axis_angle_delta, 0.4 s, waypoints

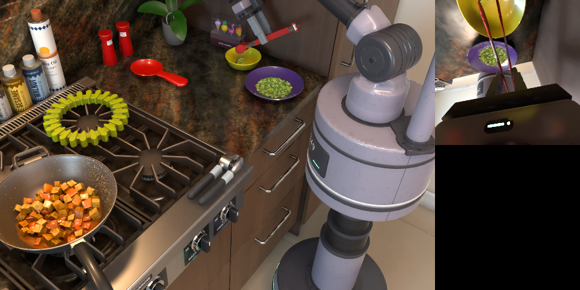R 214 -441 1054, -44 46 -77, -71 -70 -1, 26. Camera 555 896 1809, -10 -74 -67, -99 13 0

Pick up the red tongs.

position: -0.2 -0.3 -2.2; rotation: 0.00 0.00 1.00 2.0; gripper: 3.3
